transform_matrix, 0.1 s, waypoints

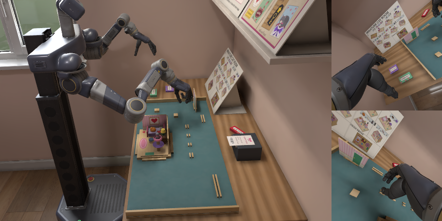R 577 -11 947, 1 1 -100, 100 -2 1, 18, tips 14 31 124, 23 63 126, 6 63 125, -10 40 66, -21 40 59. L 367 368 1090, 0 0 -100, -100 0 0, 96, tips 15 12 123, 21 -106 124, 4 -106 125, -13 -107 122, -28 -104 102. Base. Camera 479 -1437 1697, 0 87 -49, 100 -2 -4
right matrix: 0.017 1.000 0.012 0.577 1.000 -0.017 0.008 -0.011 0.008 0.012 -1.000 0.947; gripper: 0.018; thumb: 0.014 0.031 0.124; index: 0.023 0.063 0.126; middle: 0.006 0.063 0.125; ring: -0.010 0.040 0.066; little: -0.021 0.040 0.059
left matrix: 0.000 -1.000 -0.003 0.367 -1.000 0.000 -0.002 0.368 0.002 0.003 -1.000 1.090; gripper: 0.096; thumb: 0.015 0.012 0.123; index: 0.021 -0.106 0.124; middle: 0.004 -0.106 0.125; ring: -0.013 -0.107 0.122; little: -0.028 -0.104 0.102
base: 0.000 0.000 0.000

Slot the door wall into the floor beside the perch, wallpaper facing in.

right matrix: 0.016 1.000 0.013 0.608 0.995 -0.017 0.100 0.058 0.100 0.011 -0.995 0.947; gripper: 0.017; thumb: 0.015 0.031 0.124; little: -0.022 0.040 0.059
left matrix: 0.000 -1.000 -0.002 0.367 -1.000 0.000 -0.001 0.368 0.001 0.002 -1.000 1.090
base: 0.000 0.000 -0.001
